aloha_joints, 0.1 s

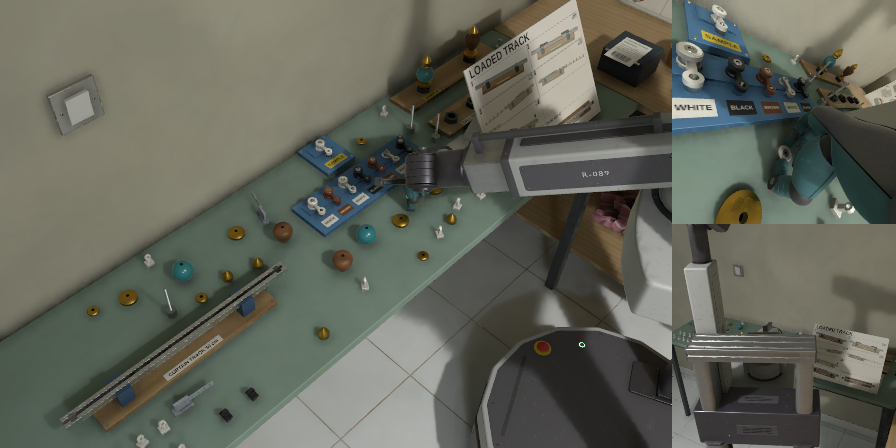R joints -3 66 58 -41 -64 94, 584 -77 -4, -1 -1 -100, 29 -96 1, 5, tips 17 30 104, 18 65 104, 7 36 86, -9 31 78, -18 32 69. Torso joints 693. Base. Camera 292 1058 1203, 26 -62 -74, -92 -39 0
[-0.055, 1.154, 0.058, -0.721, -1.114, 1.645, 0.05, 0.017, 0.030, 0.104, 0.018, 0.065, 0.104, 0.007, 0.036, 0.086, -0.009, 0.031, 0.078, -0.018, 0.032, 0.069, 0.693, 0.000, 0.000, 0.000]

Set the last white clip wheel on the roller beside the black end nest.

[-0.055, 1.152, 0.059, -0.717, -1.113, 1.643, 0.01, 0.017, 0.032, 0.104, 0.018, 0.063, 0.104, 0.007, 0.034, 0.081, -0.008, 0.030, 0.072, -0.017, 0.032, 0.065, 0.693, 0.000, 0.000, 0.000]
